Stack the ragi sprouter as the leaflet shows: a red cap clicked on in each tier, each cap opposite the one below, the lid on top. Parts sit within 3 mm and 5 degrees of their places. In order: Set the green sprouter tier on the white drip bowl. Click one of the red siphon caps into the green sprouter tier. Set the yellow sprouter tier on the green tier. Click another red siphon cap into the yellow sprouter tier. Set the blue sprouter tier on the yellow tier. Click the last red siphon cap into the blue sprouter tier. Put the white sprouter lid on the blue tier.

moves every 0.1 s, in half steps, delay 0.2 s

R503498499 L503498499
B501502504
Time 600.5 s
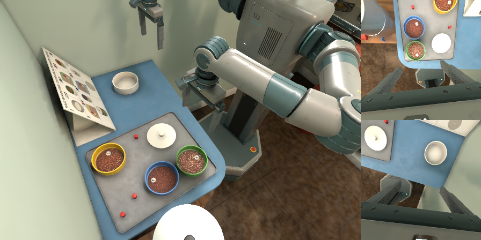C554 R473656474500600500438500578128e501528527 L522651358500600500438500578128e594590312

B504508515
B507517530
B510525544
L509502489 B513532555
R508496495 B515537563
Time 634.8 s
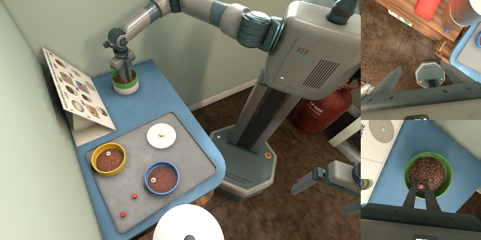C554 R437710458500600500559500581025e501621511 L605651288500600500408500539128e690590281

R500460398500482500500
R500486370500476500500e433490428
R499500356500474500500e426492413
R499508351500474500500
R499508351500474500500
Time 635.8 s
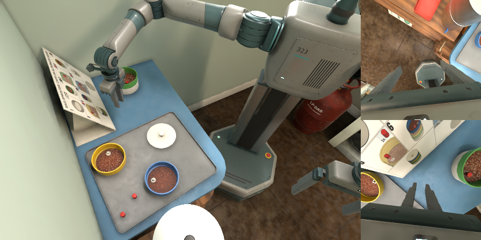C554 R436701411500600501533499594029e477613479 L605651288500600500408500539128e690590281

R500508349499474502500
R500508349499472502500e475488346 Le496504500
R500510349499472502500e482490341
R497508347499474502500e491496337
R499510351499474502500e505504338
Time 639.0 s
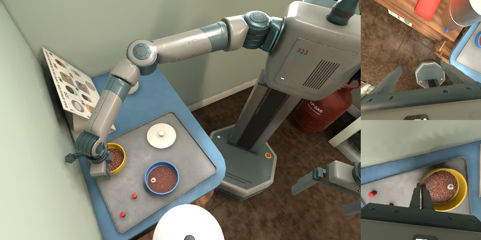C554 R435722330500600500485500599005e473621400 L605651288500600500408500539128e690590281

R518444541
R529434566500498500500
R538430597500498500500
R542432618500496500500
R541440631501496498500
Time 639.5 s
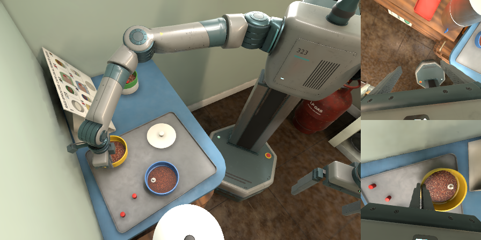C554 R437714336500600500484500599005e470614409 L605651288500600500408500539128e690590281

R539448634e499482641 Le496502500
R533458638502496497500
R527466639503496499500
R521474642503496499500
R514476643503496499500
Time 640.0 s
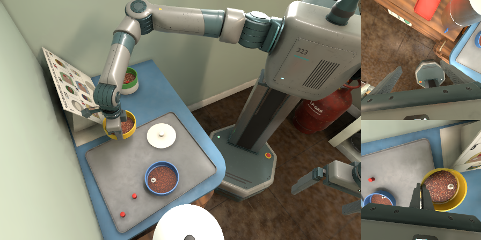C554 R446701367500600499481501598005e468609443 L605651288500600500408500539128e690590281

R505478642501496498500
R498478642501496498500
R491478641501496498500
R486478642503496499500e555526604
R480478641502496501500e559532597
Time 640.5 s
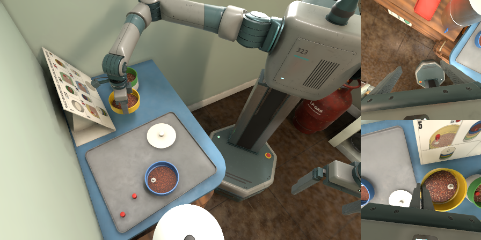C554 R447696399500600499478501598005e476613475 L605651288500600500408500539128e690590281

R472478639502496501500
R465480639502496501500
R458482638
R455492631503496499500e542510550
R455504620e531512534
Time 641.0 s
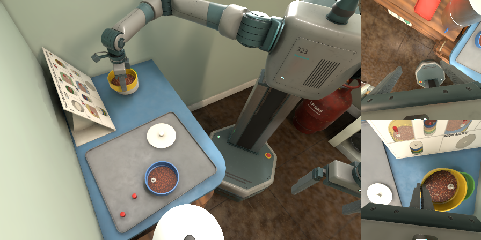C554 R440692430500600499475501597005e489619498 L605651288500600500408500539128e690590281

R462512592502498501500
R472514563
R485510533
hold
hold
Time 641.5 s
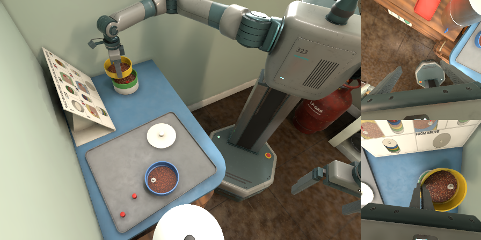C554 R431694452500600499473501596005e497621506 L605651288500600500408500539128e690590281

hold
hold
R516502496
R531508490
R539514486
R536518486
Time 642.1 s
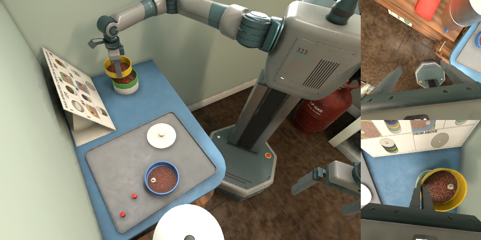C554 R431695452500600500473500596005e497621507 L605651288500600500408500539128e690590281

R524522491
R513522498
R504520500e498506496
R502518501e498506496
R502514501e498506496
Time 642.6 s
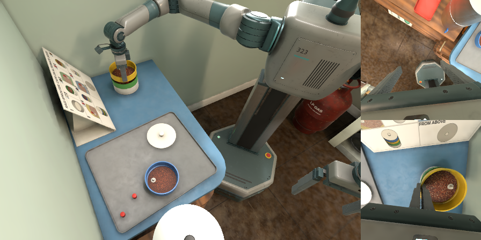C554 R437699450500600500473500596005e499621508 L605651288500600500408500539128e690590281

R503510499e496504495
R504506500
hold
hold
R502500501500500500517
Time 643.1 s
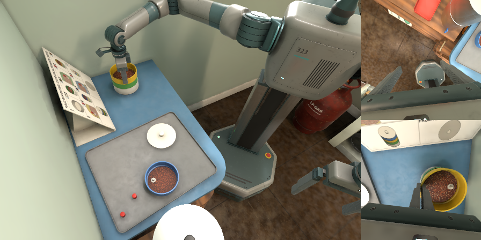C554 R437703450500600500473500596005e498623508 L605651288500600500408500539128e690590281

hold
R502498501
hold
hold
hold
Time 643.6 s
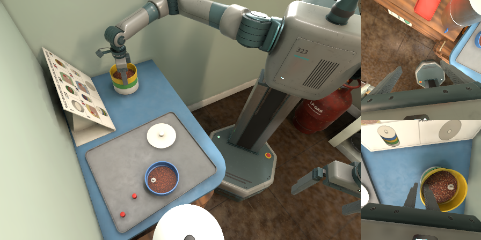C554 R437703450500600500473500596022e498623508 L605651288500600500408500539128e690590281

hold
R502480501
R503462499
R504438489
R509430473500500500509e488494488
R513442443500502500500
R518466413500504500500
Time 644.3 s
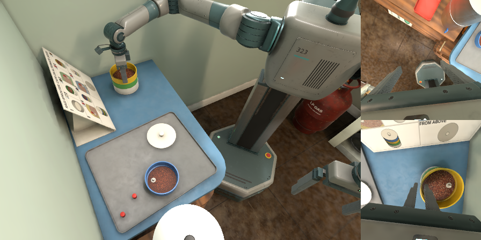C554 R437698449500600500473500596022e499622508 L605651288500600500408500539128e690590281

R523492386500506500500
R528508370500508500500
R530514362500508500500e436486416
R531516360500508500500
R528516361498506499500
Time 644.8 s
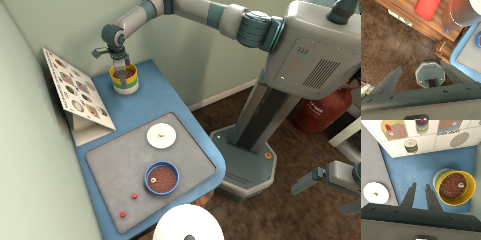C554 R441691429500600500476500597031e490618499 L605651288500600500408500539128e690590281

R530518362498506499500
R530518362497508501500
R530518362497508501500
R528518361497508501500
R528518361500506500500
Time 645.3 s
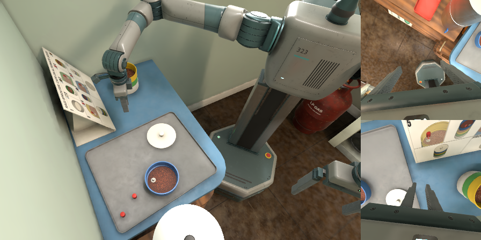C554 R447696398500600501482499598031e476613476 L605651288500600500408500539128e690590281

R528518361499506502500e469478359 Le496500500
R531516360499506502500
R530516362497508501500
R530516362498508499500
R530518362498508499500
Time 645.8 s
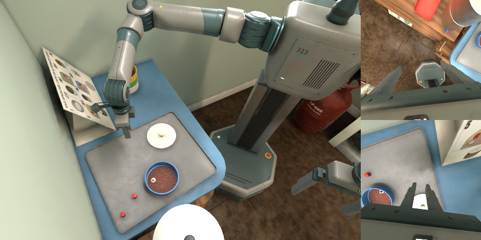C554 R453701366500600501488499599031e468608446 L605651288500600500408500539128e690590281

R529518359497508501500e513502352
R528518361499506502500
R529518364499506502500
R529524371499506502500
R527528383497506501500
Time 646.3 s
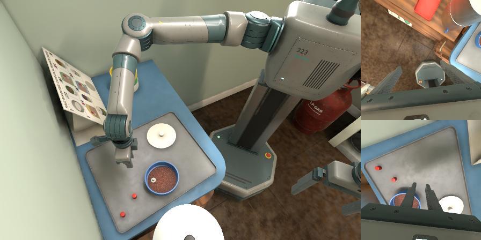C554 R459706334501600501494499600031e469608414 L605651288500600500408500539128e690590281

R519528412497506501500
R514522441
R507512469e519512460
Re510504478
hold
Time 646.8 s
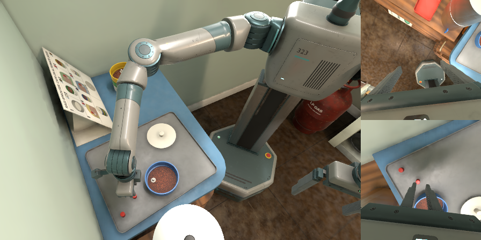C554 R464712310501600501498499600031e477614390 L605651287500600500408500539128e690590281

R502496501499500502500
hold
hold
R502512501
R502526501
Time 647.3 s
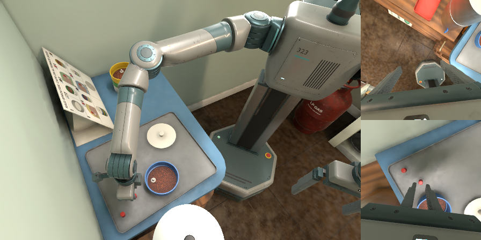C554 R464713309500600500498500600031e477614388 L605651288500600500408500539128e690590282

R503542502
R503548502
R502542501
R502530501
R502514501
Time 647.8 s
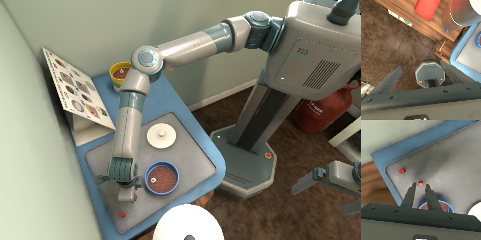C554 R464719309500600500498500600031e478618386 L605651288500600500408500539128e690590281

hold
hold
hold
R503498502500500500469
hold
hold
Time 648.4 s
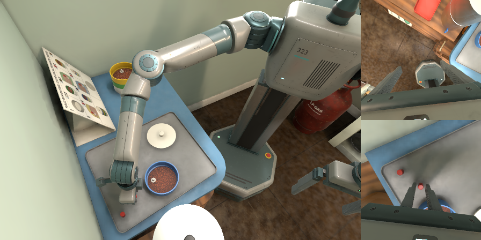C554 R464724309500600500498500600031e479621386 L605651288500600500408500539128e690590281

hold
hold
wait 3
R501482505
R499466513e494478506
R493448535
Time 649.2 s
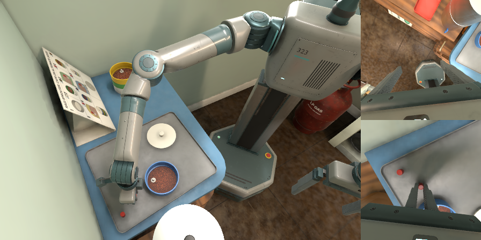C554 R464724309500600500498500600017e479621386 L605651288500600500408500539128e690590281

R490442564
R481446600
R475458625
R472466642
R473470644e472482634
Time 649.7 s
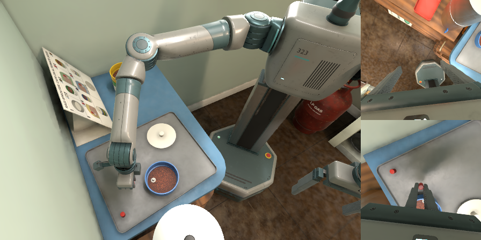C554 R462714318499600500498500600017e473613397 L605651288500600500408500539128e690590282

R473470644e481484635
R473472644e490490636
R472472646e499496636
R472472646
R470470645
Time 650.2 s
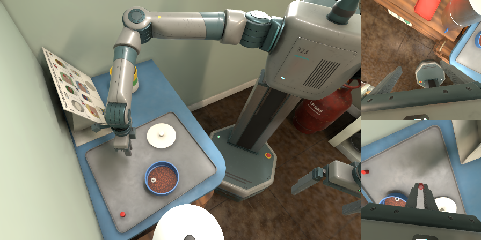C554 R455707353500600499498501600017e467609430 L605651288500600500408500539128e690590281

R471472643
R473472644
R473472644e538520625
R473470644e547528621
R470470645
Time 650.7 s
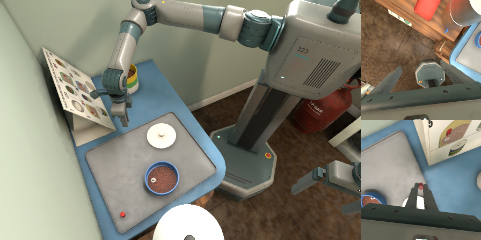C554 R447701386500600500498501600017e471610462 L605651288500600500408500539128e690590281

R473472644
R473472644
R472472646e558520590
R470472645e559524581
R471472643
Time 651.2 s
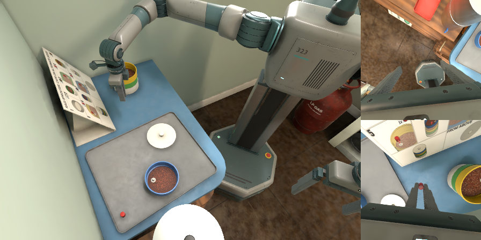C554 R440695418500600499498501600017e483616489 L605651288500600500408500539128e690590281

R471472643
R473472644
R473474644e546508548
R473486637
R475498625
